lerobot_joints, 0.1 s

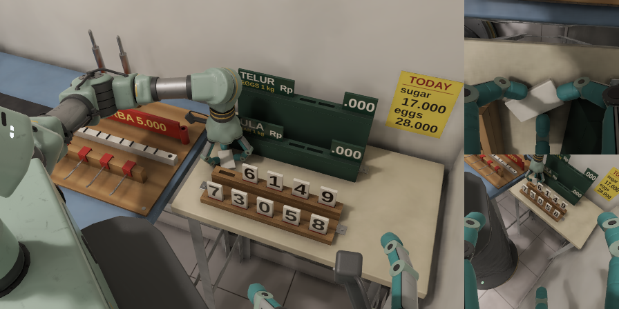R joints 24 131 -4 136 -22 49 -140, 298 -209 414, 32 68 -66, 79 -58 -21, 142, tips 0 -82 147, 71 41 147, -71 41 147. L joints 53 52 -57 95 106 -114 -40, 488 354 5, -1 0 -100, 39 92 0, 40, tips 0 28 133, 25 -13 132, -25 -13 133. Torso joints 368. Base. Camera 131 -311 836, 33 59 -74, 84 -54 -5
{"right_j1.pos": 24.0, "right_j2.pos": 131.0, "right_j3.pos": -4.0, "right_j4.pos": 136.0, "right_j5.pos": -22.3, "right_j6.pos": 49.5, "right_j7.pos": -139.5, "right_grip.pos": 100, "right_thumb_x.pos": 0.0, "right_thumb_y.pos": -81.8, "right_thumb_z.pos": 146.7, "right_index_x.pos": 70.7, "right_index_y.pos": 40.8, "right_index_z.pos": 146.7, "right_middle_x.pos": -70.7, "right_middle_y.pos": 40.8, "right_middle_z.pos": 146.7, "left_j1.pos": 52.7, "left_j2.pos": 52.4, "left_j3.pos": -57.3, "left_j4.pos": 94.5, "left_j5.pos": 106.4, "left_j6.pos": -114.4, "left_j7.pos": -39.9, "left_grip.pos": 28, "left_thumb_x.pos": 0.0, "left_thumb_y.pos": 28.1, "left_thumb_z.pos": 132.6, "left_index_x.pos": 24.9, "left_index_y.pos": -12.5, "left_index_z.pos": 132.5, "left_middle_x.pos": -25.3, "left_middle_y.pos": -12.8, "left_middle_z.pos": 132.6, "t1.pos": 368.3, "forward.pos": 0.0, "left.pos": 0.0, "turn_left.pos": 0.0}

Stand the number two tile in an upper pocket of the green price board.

{"right_j1.pos": 24.0, "right_j2.pos": 131.0, "right_j3.pos": -3.9, "right_j4.pos": 135.9, "right_j5.pos": -22.3, "right_j6.pos": 49.5, "right_j7.pos": -139.5, "right_grip.pos": 100, "right_thumb_x.pos": 0.0, "right_thumb_y.pos": -81.8, "right_thumb_z.pos": 146.7, "right_index_x.pos": 70.7, "right_index_y.pos": 40.8, "right_index_z.pos": 146.8, "right_middle_x.pos": -70.7, "right_middle_y.pos": 40.8, "right_middle_z.pos": 146.8, "left_j1.pos": 52.6, "left_j2.pos": 52.5, "left_j3.pos": -57.2, "left_j4.pos": 94.2, "left_j5.pos": 106.1, "left_j6.pos": -114.2, "left_j7.pos": -40.3, "left_grip.pos": 18, "left_thumb_x.pos": 0.0, "left_thumb_y.pos": 26.6, "left_thumb_z.pos": 132.0, "left_index_x.pos": 14.8, "left_index_y.pos": -11.3, "left_index_z.pos": 128.5, "left_middle_x.pos": -15.4, "left_middle_y.pos": -11.3, "left_middle_z.pos": 128.6, "t1.pos": 368.2, "forward.pos": -0.2, "left.pos": 0.0, "turn_left.pos": 0.0}
